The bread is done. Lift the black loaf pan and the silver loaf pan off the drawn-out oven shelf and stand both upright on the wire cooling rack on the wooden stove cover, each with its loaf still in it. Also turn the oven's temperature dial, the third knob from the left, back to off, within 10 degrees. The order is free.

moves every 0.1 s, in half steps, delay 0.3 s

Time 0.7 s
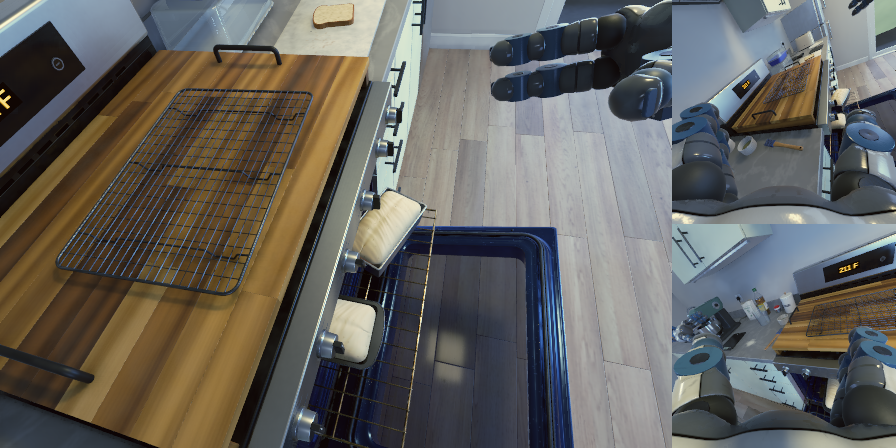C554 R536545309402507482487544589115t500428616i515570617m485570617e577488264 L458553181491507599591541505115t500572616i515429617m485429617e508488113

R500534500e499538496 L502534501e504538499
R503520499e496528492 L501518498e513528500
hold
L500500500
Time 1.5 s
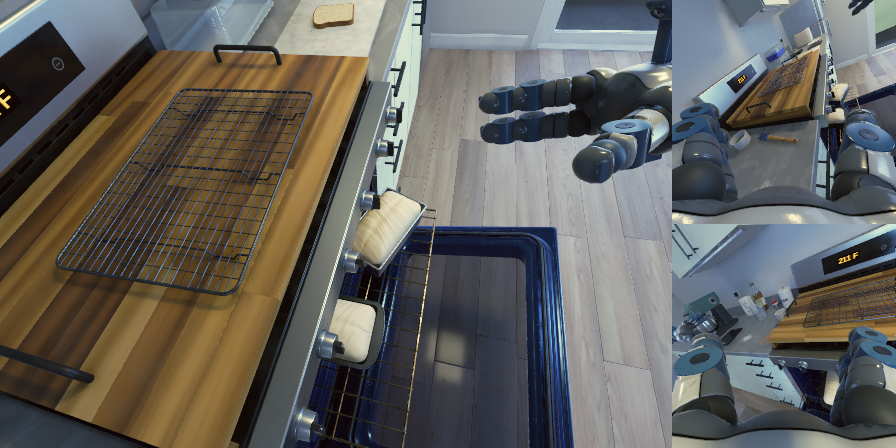C554 R537555309402507482487543589115t500428616i515570617m485570617e577499263 L458563181491507599591542505115t500572616i515429617m485429617e509498113

R497516501492504500500t500511500i500489500m500489500
R495526503485506500500t500511500i500489500m500489500
R494532505480508498500t500510499i500490499m500490499
R494540505476508497500t500510499i500490499m500490499
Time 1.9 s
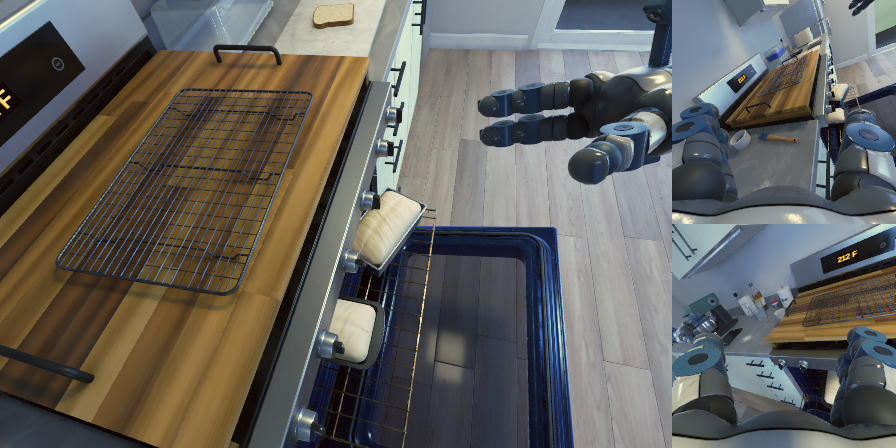C554 R536557309402507484489546588110t500433617i515565618m485565618e577499264 L458563181491507599591541505115t500572616i515429617m485429617e509498113

R493548502474510496500t500511500i500489500m500489500
R492552504471512497500t500511500i500488500m500488500
R492554506470512497500t500512500i500488500m500488500
R492554506468512496500t500511500i500488500m500488500
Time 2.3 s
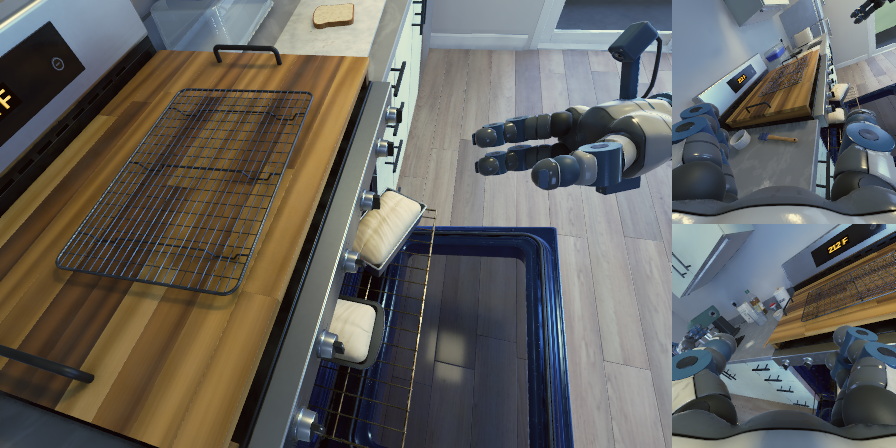C554 R535566310401506489495561579085t500445616i515553617m485553617e579502268 L458563181491507599591541505115t500572616i515429617m485429617e509498113

R491554503468514496500t500502500i500498500m500498500
R492552504470514495500t500510498i500492499m500492499
R492552504470512495500t500504500i500496500m500496500
R492554506470512497500t500508499i500494499m500494499e515528526
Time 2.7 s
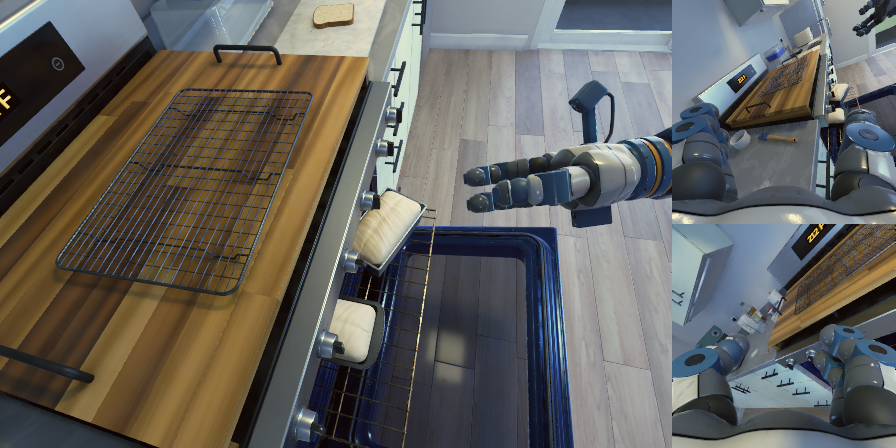C554 R533578311400506497503579562062t500457616i515541618m485541618e581508274 L458563181491507599591541505115t500572616i515429617m485429617e509498113

R492554506470512497500t500500501i500499500m500499500
R492554506470512495500t500499500
R491554503468512494500
R491554503468514496500t500499500
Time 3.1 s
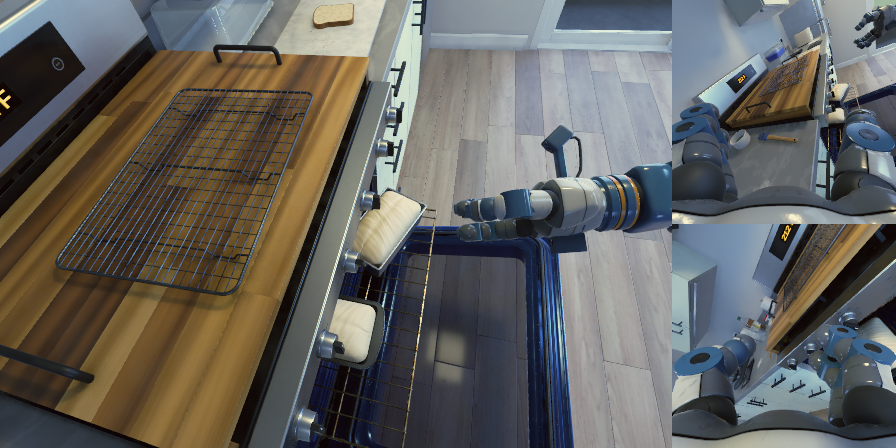C554 R531590312401509505510591541052t500463616i515537617m485537617e584514280 L458563181491507599591541505115t500572616i515429617m485429617e509499113

R492552506470514497500
R492552506470512495500
R492550504472512495500
R492544504476510497500
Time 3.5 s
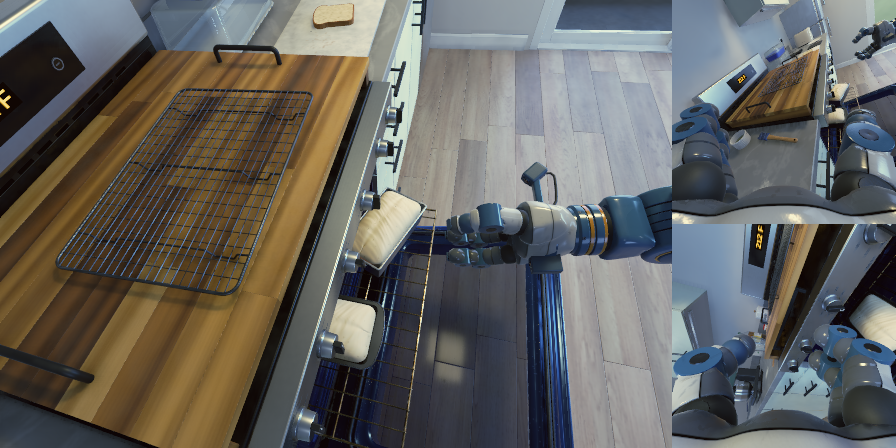C554 R529602313402514512515597516054t500461616i515537617m485537617e584520286 L458563181491507599591541505115t500572616i515429617m485429617e509499113

R495538503478508497500
R497530503482508498500
R497522503486506498500
R497514501492504498500
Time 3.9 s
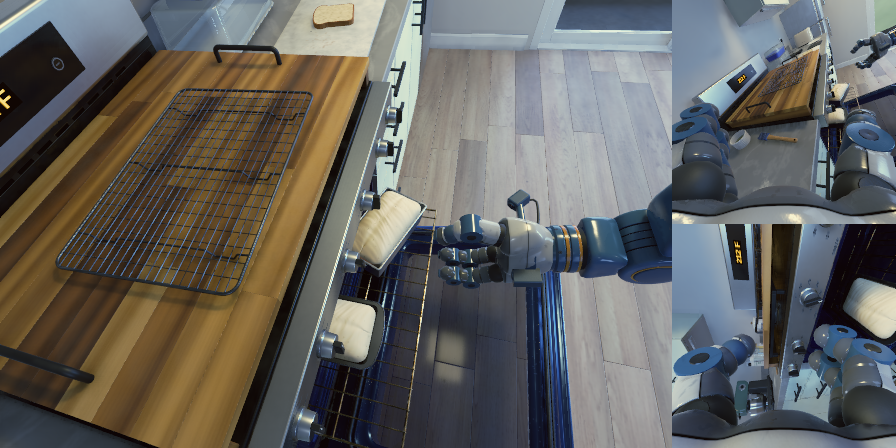C554 R527613314403519516518598495054t500461616i515537617m485537617e584527291 L458563181491507599591541505115t500572616i515429617m485429617e509499113

hold
hold
hold
R500500500
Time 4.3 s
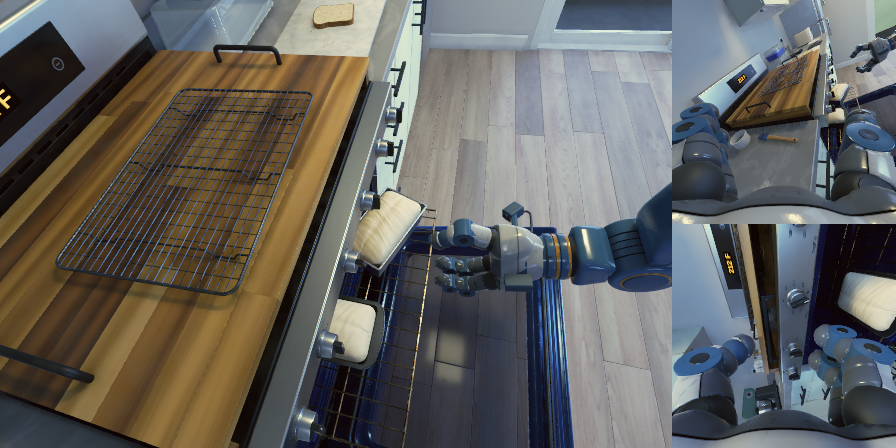C554 R527616314404521518519597488054t500461616i515537617m485537617e584529292 L458563181491507599591541505115t500572616i515429617m485429617e509499113

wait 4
R496502501492502504500t500505500i500495500m500495500
R489506503486502506500
R486508504481502507500t500505500
R484510505478504510500i500498500m500498500
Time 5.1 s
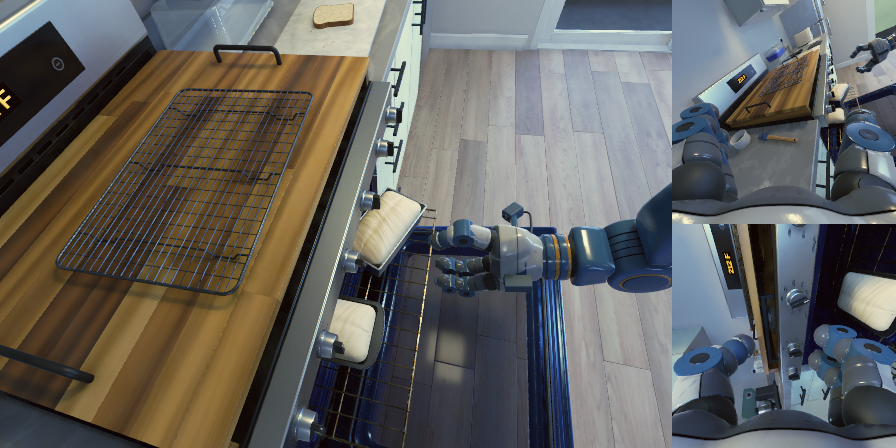C554 R526616314404520518518597486053t500461616i515537617m485537617e584529292 L458563181491507599591541505115t500572616i515429617m485429617e509499113

R479512506474506511500t500507498i500495499m500495499
R477514506471506512500t500502500i500499500m500499500
R475514505471506512500t500505499i500496499m500496499
R477514507471506512500t500498501i500501501m500501501
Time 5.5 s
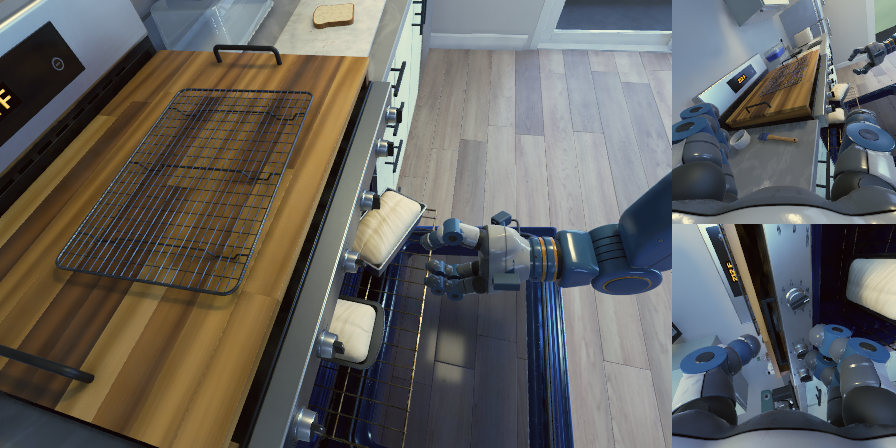C554 R522619316403516517510594469043t500467616i515532617m485532617e584534295 L458563181491507599591541505115t500572616i515429617m485429617e509499113

R477514506469506513500e502532513
R477514506469506513500e505532512
R477514507471506512500i500501500m500501500
R477514506471506512500
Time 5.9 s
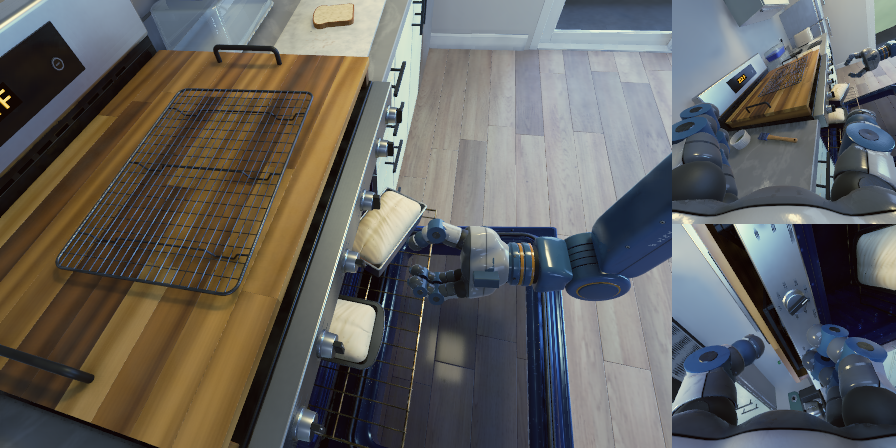C554 R517622317402511519499585447040t500468616i515531617m485531617e583541298 L458563181491507599591541505115t500572616i515429617m485429617e509499113

R477514506469506513500
R477514506469506513500
R475514505471506512500
R475514505471506512500
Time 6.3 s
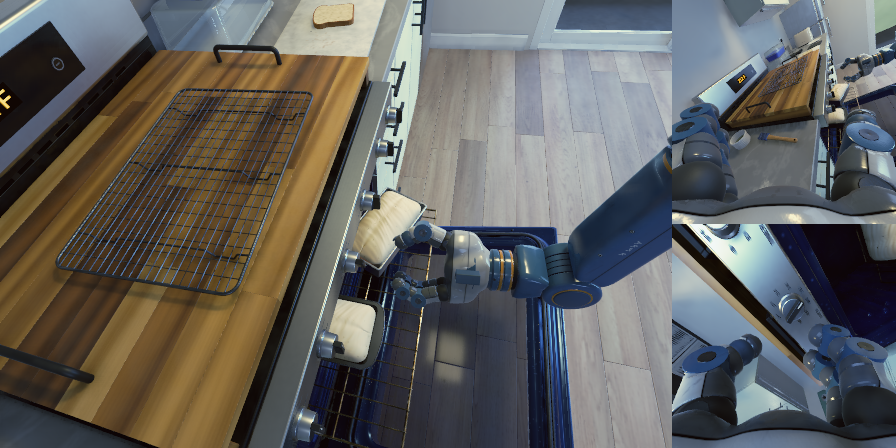C554 R512625318402505521489570429042t500467616i515532617m485532617e583547301 L458563181491507599591541505115t500572616i515429617m485429617e509499113

R477514506474506511500
R479510506476504509500
R470506508483504507500
R463504510488502505500t500503500i500497500m500497500
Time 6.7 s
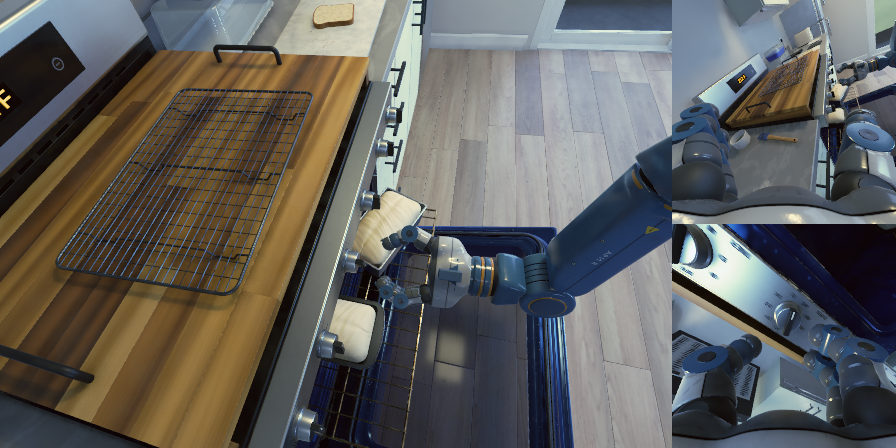C554 R506629320403501525479551417042t500467616i515532617m485532617e581554303 L458563181491507599591541505115t500572616i515429617m485429617e509499113

R463504510t500509500i500492500m500492500
R468500509t500512500i500488500m500488500
R473498506t500511500i500488500m500488500
R479500506t500506497i500495498m500495498
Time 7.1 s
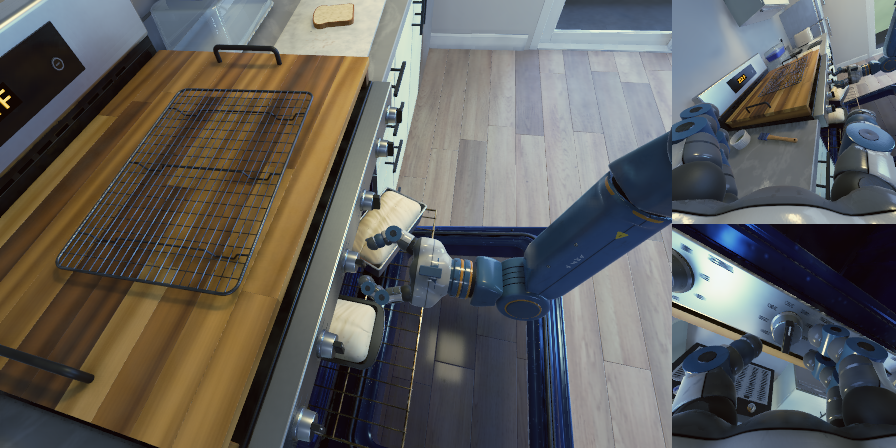C554 R499630322403500526476542412037t500470616i515530617m485530617e578557304 L458563181491507599591541505115t500572616i515429617m485429617e509499113

R486498504t500511493i499490494m500492495
R491498501t500517488i498485491m502487492
Rt500517489i497484491
Rt500517489i497483491m504487493
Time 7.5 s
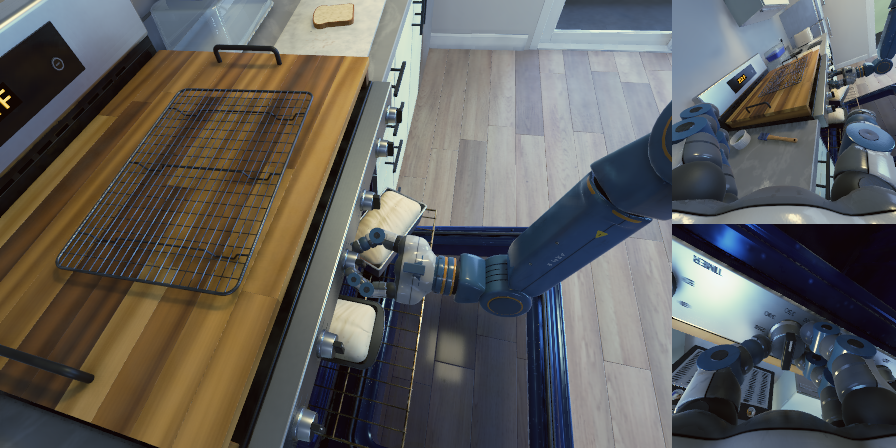C554 R495630323403500526476542412023t500477615i517524617m483522617e575558305 L459563181491507599591542505115t500572616i515429617m485429617e509499113

Rt500518489i496482491m505487493
hold
Ri495482490m506487493
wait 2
R496500501518502497500
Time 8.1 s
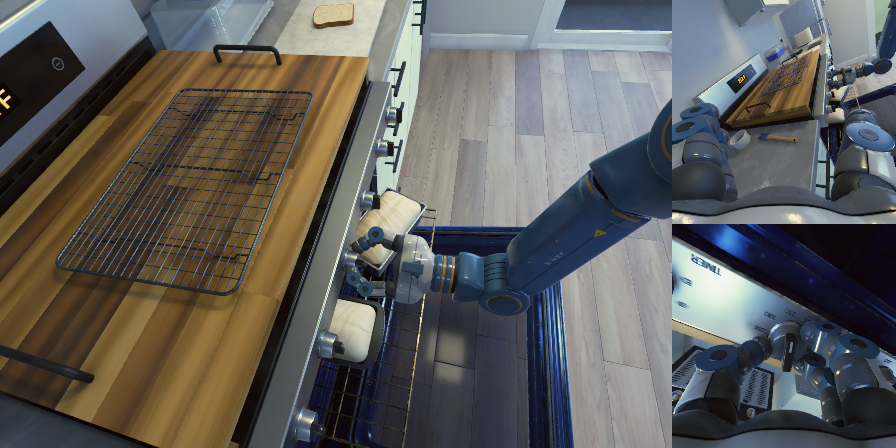C554 R495630323403500526477542412021t500478614i518524617m482520616e575558304 L459563181491507599591542505115t500572616i515429617m485429617e509499113

R496500501537502490500i494481490m507487493
R496498499555502486500
R494498498570502482500i493481490m508487493
R494500498581502481500
R494500498588500479500
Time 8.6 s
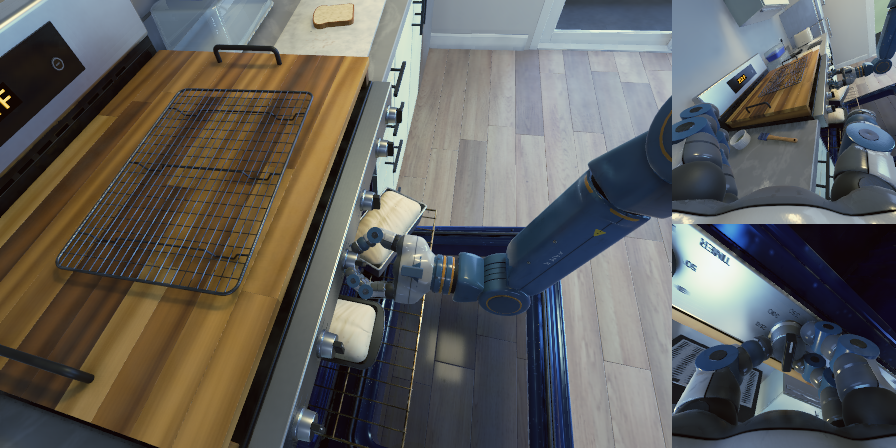C554 R495630323403501526481564425021t500478614i518524617m482520616e574557304 L458563181491507599591542505115t500572616i515429617m485429617e509499113

R494500498591500478500i492481490m510488493
R496500501591502478500
R496500501591502478500
R496500501591500478500
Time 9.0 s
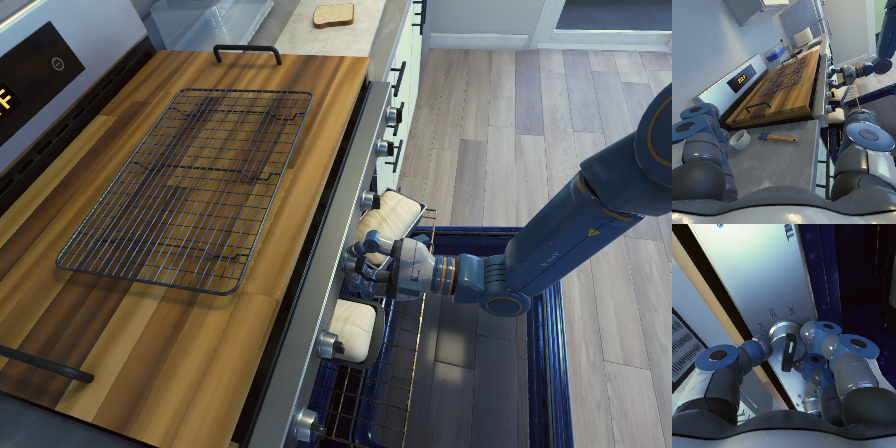C554 R495630322403501526495598479021t500478614i518524617m482520616e571556305 L459563181491507599591542505115t500572616i515429617m485429617e509499113

R496500501591500478500i491481489m511488493
R496500501590500480500
R495500503590500480500
R495500503591498478500i490481489m513488492
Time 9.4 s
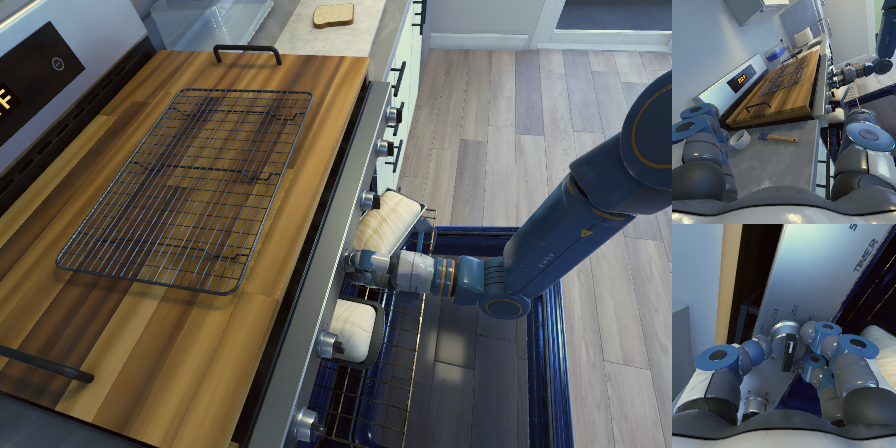C554 R494630322404501526513588545021t500478614i517524617m482520616e567555305 L458563181491507599591542505115t500572616i515429617m485429617e509499113

R495500503586498479500
R495500503577498482500
R497500503565498485500
R497498503554498488500i489481489m514488492
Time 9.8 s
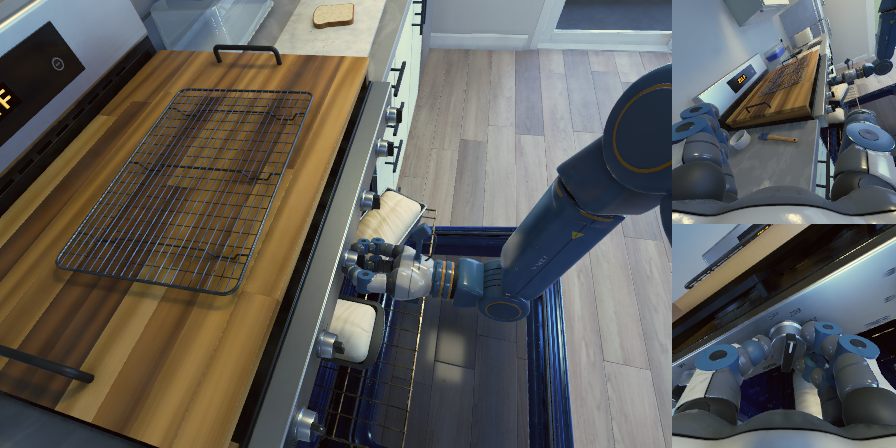C554 R494631321404501527525539589021t500478614i517524617m482520616e563555305 L458563181491507599591542505115t500572616i515429617m485429617e509499113

R495498503543498490500
R495498503536498492500
R495496503527498494500i488481488m515488492
R495496503520498496500
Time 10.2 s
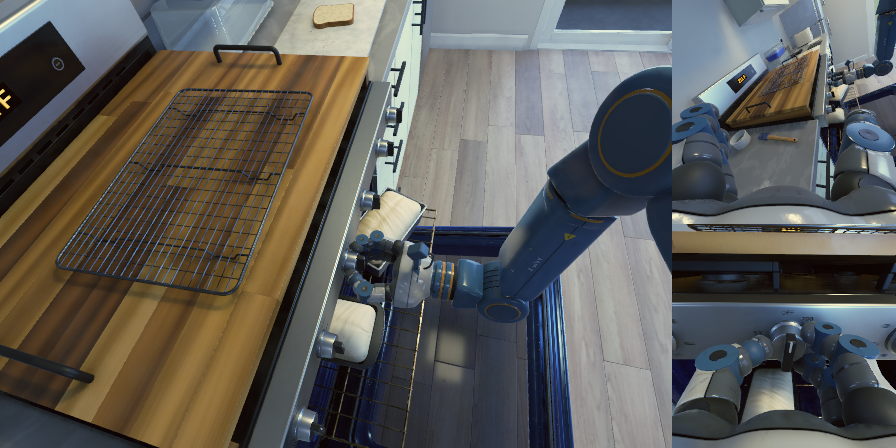C554 R494631322404501527527497596021t500478614i517524617m482520616e561555305 L458563181491507599591542505115t500572616i515429617m485429617e509499113

R495498503518498495500i489480488m518489492
R497498503516498497500
hold
Rm521490492
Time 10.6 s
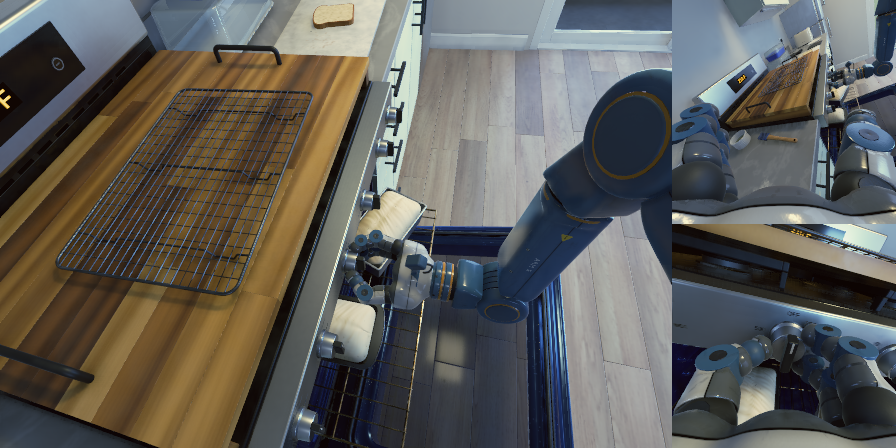C554 R494631322404500527527480594021t500478614i514525617m480519615e560555304 L459563180491507599591542505115t500572616i515429617m485429617e509499113

R497500503504498499500
hold
hold
R500500500500500500500i491479487m523490492
hold
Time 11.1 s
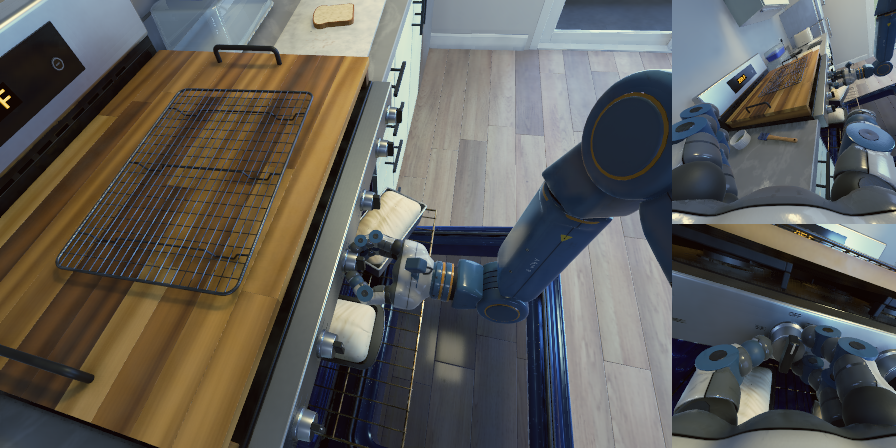C554 R494631322404500527527477594021t500478614i514525617m479519615e560555305 L458563180491507599591542505115t500572616i515429617m485429617e509499113

hold
hold
Rt499515491i495480488m519490493
Rt500507497i498491497m506495498
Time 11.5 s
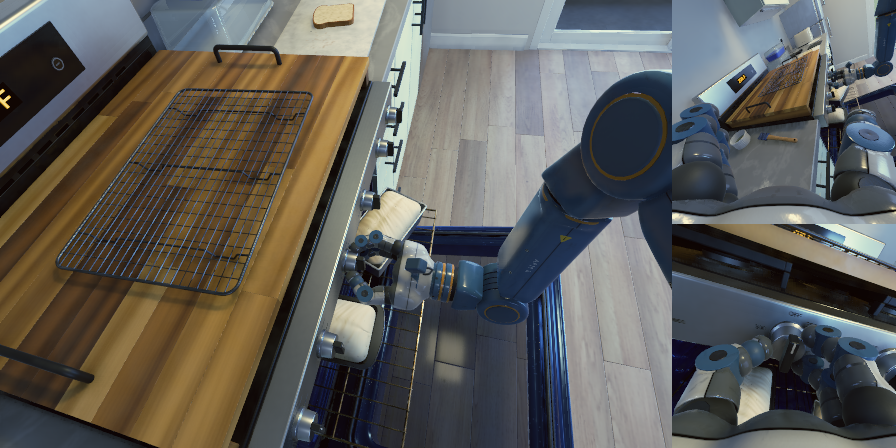C554 R494631322404500528527478594021t500478614i514525617m480519616e560555304 L458563181491507599591541505115t500572616i515429617m485429617e509499113

Rt500499500i500501500m500501500
hold
Rt500498500i500502500m500502500
Rt500498500i500502500m501503500
Rt500497500i499503500m501504500
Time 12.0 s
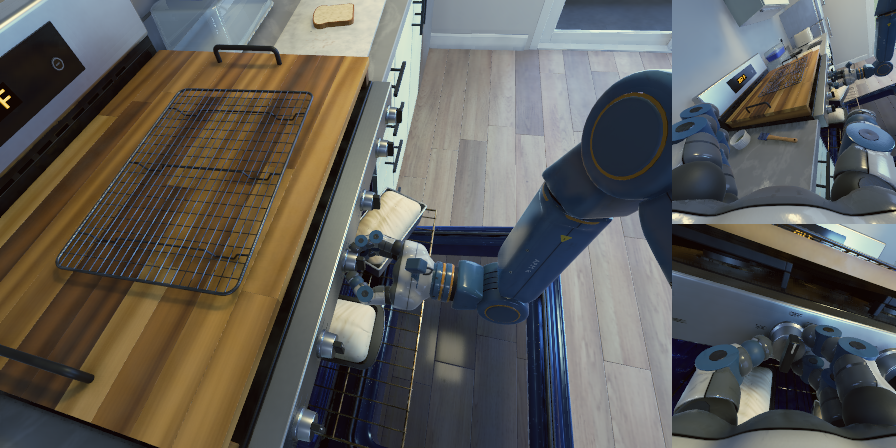C554 R495631321404500528527478594023t500477615i514526618m479519616e560555304 L458563181491507599591541505115t500572616i515429617m485429617e509499113

Ri499503500
Ri499502500
R500500500t500498500i500499500m502504501
Rt500498501i501498500m503504502
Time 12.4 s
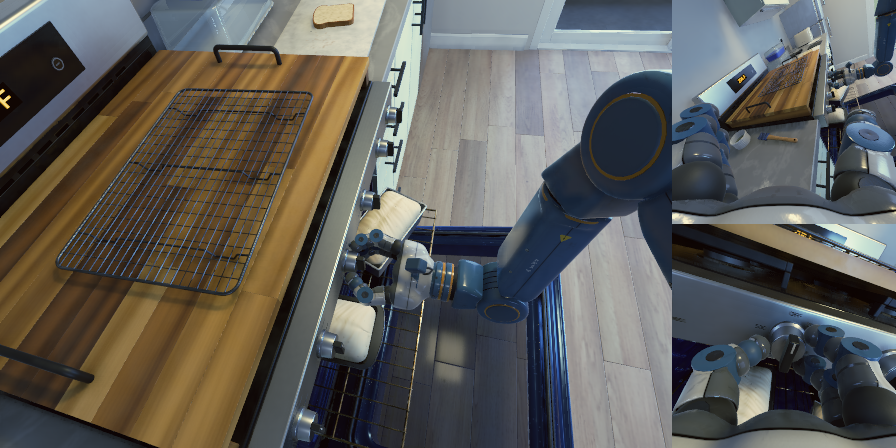C554 R494631322404500527527477594028t500474615i514529618m480522615e560555304 L458563181491507599591541505115t500572616i515429617m485429617e509499113

R514498496496498501500t500498501m504504502
R533498494489498501500t500498501m503503501
R550504488480500502500
R555512484470500503500m501501500
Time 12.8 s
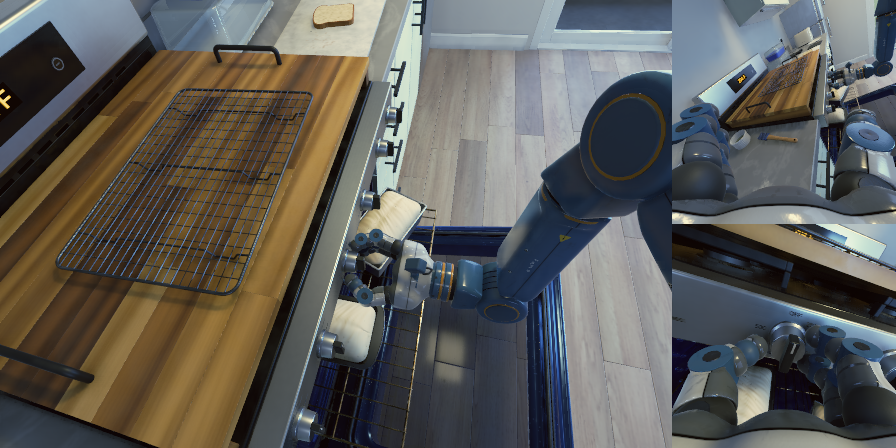C554 R495631321404500527526479594033t500472615i514529618m482526617e561555304 L458563181491507599591541505115t500572616i515429617m485429617e509499113

R545524485458502501500
R528538486448504498500t500502500i501498500m501498500
R517548484445506495500t500505500i501494500m500495500
R515548486445508495500m500495500
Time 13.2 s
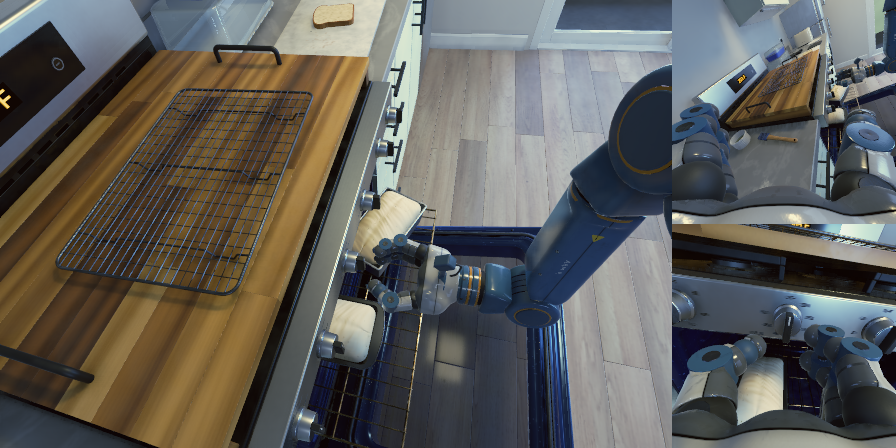C554 R506634318404504527527501596034t500471616i515528618m484528617e566554305 L458563181491507599591542505115t500572616i515429617m485429617e509499113

R516548488445508495500t500503500i500497500m500497500
R514550490445510493500t500504499i500496499m500497499
R512550489445512493500t500501500i500498500m500499500
R510550487445514493500t500502499i500497499m500498499
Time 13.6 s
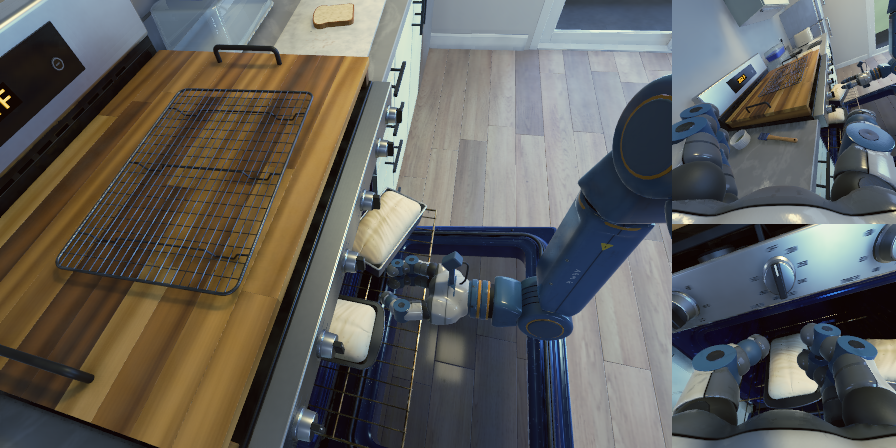C554 R510645315406519527532540586026t500475616i515523618m485524617e568557305 L458563181491507599591541505115t500572616i515429617m485429617e509499113

R510552488446516492500t500500501i500499500m500499500
R507552490446518492500
R505554489448520492500
R504556489449520490500
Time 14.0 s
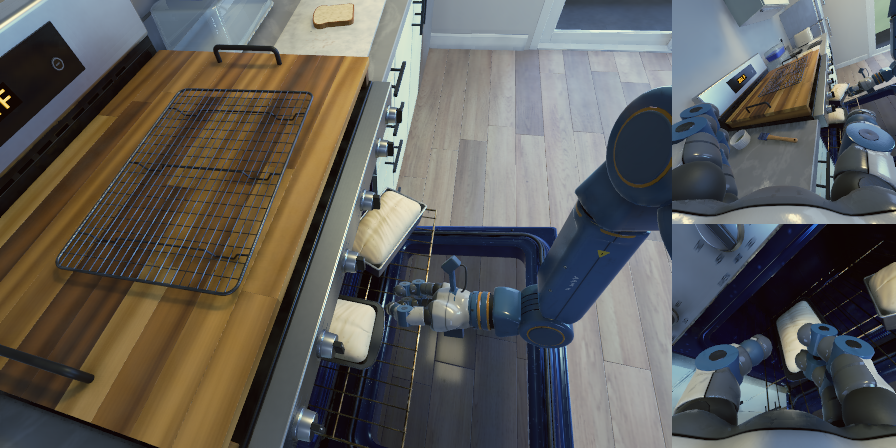C554 R512656313410535526543569558022t500477616i515521617m485522617e567561305 L458563181491507599591541505115t500572616i515429617m485429617e509499113

R501560490452522487500t500500499
R499560489456524486500
R495556490462522486500
R494550492469518486500
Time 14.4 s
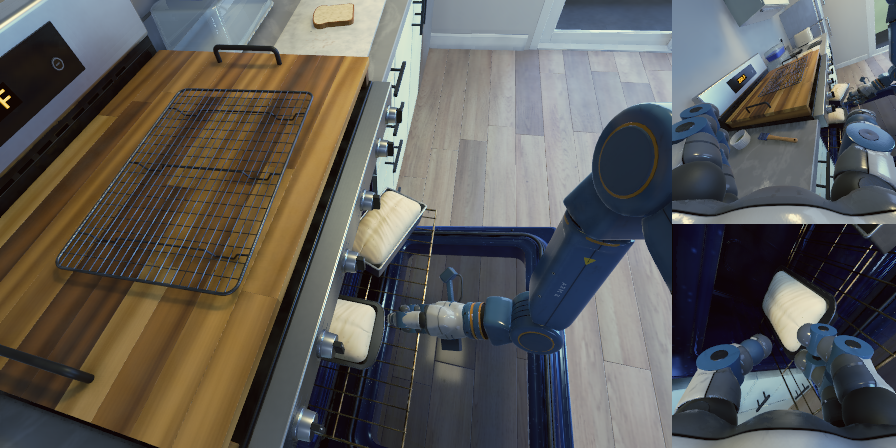C554 R513669310417551523555581519022t500477616i515521617m485522617e566565306 L458563181491507599591541505115t500572616i515429617m485429617e509499113

R496540492474514488500
R497528497482510492500
R499516497489506495500
hold
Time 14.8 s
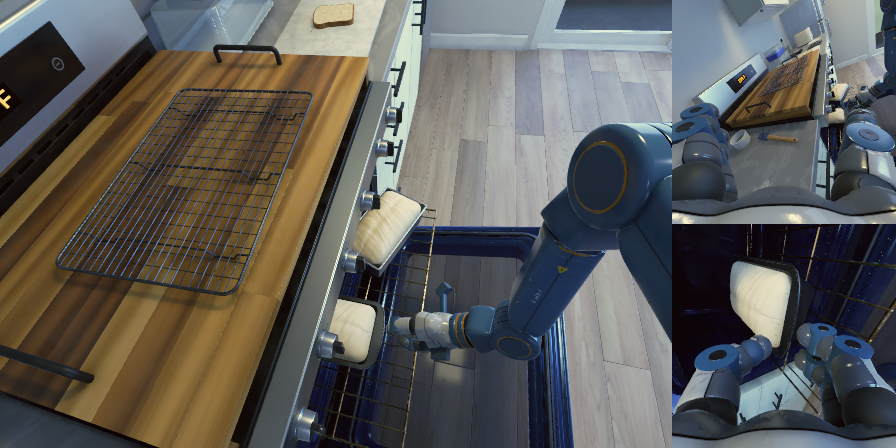C554 R512680308425563520563577491022t500477615i515521617m485522617e562570306 L458563181491507599591541505115t500572616i515429617m485429617e509499113

hold
hold
hold
R489512501499502502500
R478524504499504502500
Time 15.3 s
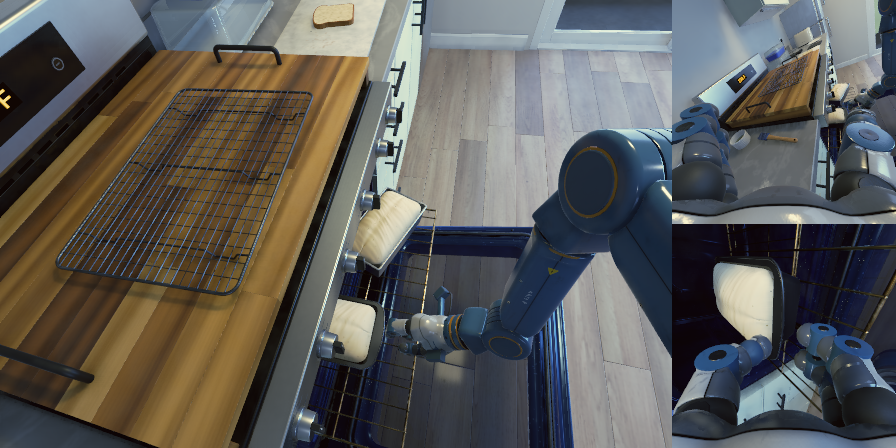C554 R511682308427566519564575485022t500477615i515521617m485522617e561570306 L458563181491507599591541505115t500572616i515429617m485429617e509499113

R465530504
R458528506500502500500
R455522509
R459514510500502500500
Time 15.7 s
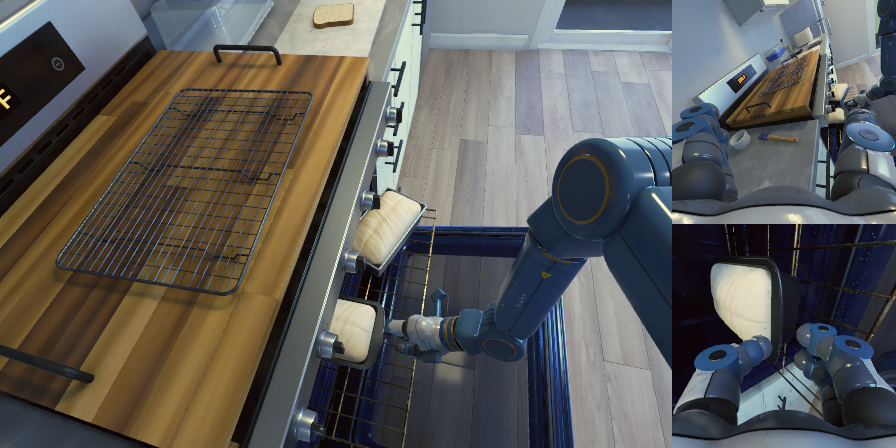C554 R508686309427566520563576484022t500477615i515521617m485522617e559575306 L458563181491507599591541505115t500572616i515429617m485429617e509499113

R470516508
R482524505t500500501
R491528501
R496528501
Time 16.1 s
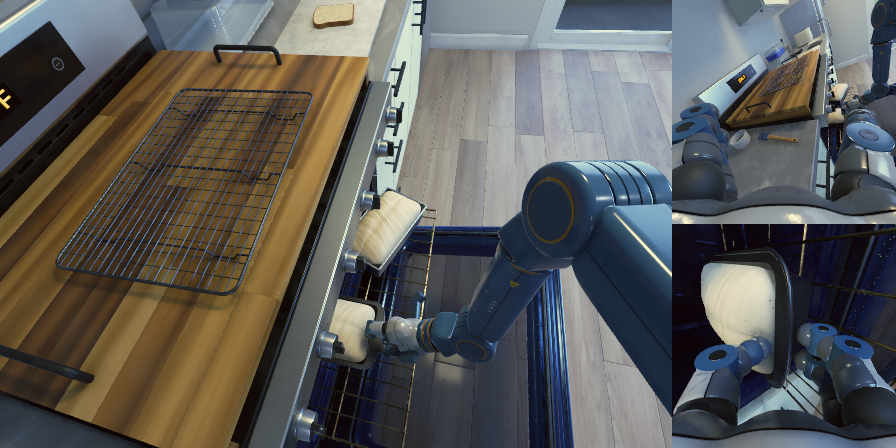C554 R499691311427565520563576483022t500477615i515521617m485522617e553580305 L458563181491507599591541505115t500572616i515429617m485429617e509499113

R500526500t500499501e509528497
R502522501t500499501e505520497
R502514501e499512497
Ri500497500m500498500
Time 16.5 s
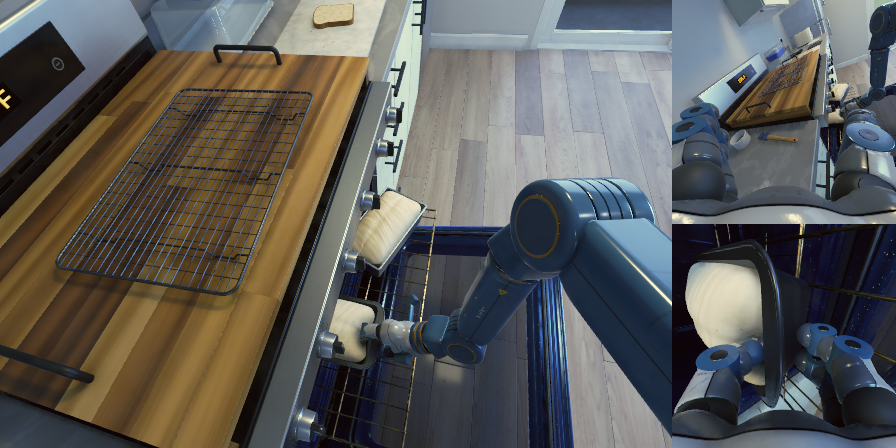C554 R497696311427565520563576483022t500477616i515521617m485522617e554586304 L458563180491507599591542505115t500572616i515429617m485429617e509498113

Ri500495500m500496501
Ri500495500
Ri500494500m500495500
Rt500501499i500494500m500494499
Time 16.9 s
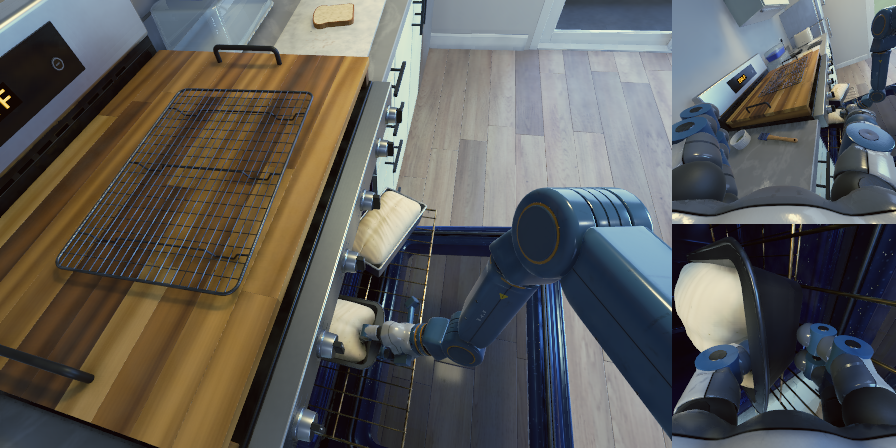C554 R498698311427565521562576483023t500476616i515520618m485521617e554587304 L458563180491507599591542505115t500572616i515429617m485429617e509498113

Ri500493502m500493500
Ri500493501m500493502
Ri500493500m500493502
Rt500501500i500494499m500493500
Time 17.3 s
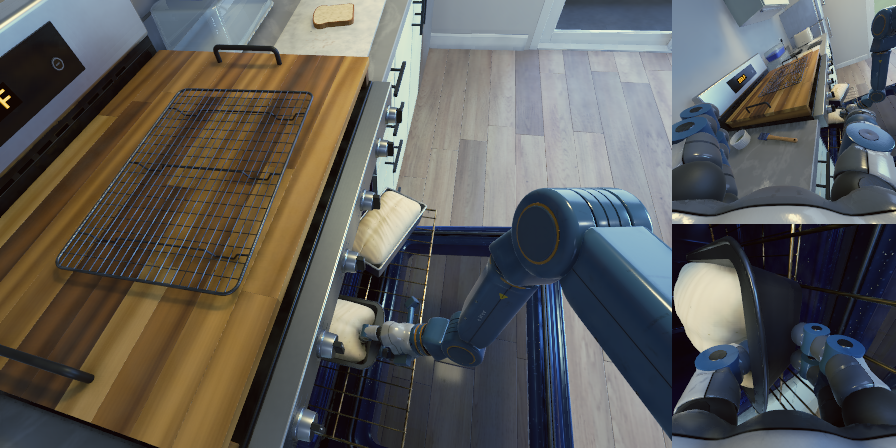C554 R498698311427565521563576483017t500476616i515514618m485516618e554587304 L458563180491507599591541505115t500572616i515429617m485429617e509498113

Rt500500501m500493498
Ri500501500
R500504500t500504498i500497498
Rt500514493i500489494m500490495
